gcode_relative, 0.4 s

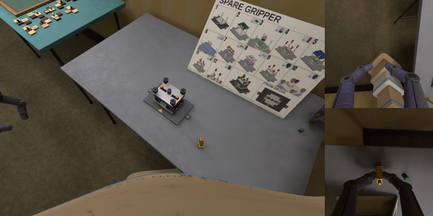R 321 -678 38, 0 0 -100, -71 71 0, 6, tips 0 -11 145, 0 12 146. L 308 397 219, 0 0 -100, 68 -73 0, 29, tips 0 23 146, 0 -22 146. Base. Head -5 60. Camera 86 -7 619, 50 -4 -87, -8 -100 0

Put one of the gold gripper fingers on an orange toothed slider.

T1 G91 G1 X3.1 Y10.7 Z46.1 A0.0 B0.1 C-0.4 S0.0
T2 G91 G1 X0.0 Y0.0 Z0.0 A0.0 B0.0 C0.0 S29.1
